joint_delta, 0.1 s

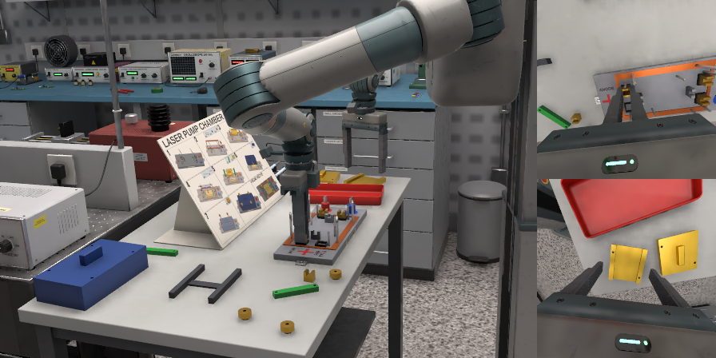R joints 74 85 -122 135 -130 59 2, 285 -434 56, 0 0 -100, 86 -52 0, 108. L joints 76 23 -116 119 -118 70 91, 417 72 36, 0 0 -100, -21 -98 0, 15. Torso joints 875. Base. Camera 223 1533 633, 17 -94 -29, -99 -16 -5

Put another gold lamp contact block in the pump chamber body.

L500499500499502500499510 B500500500
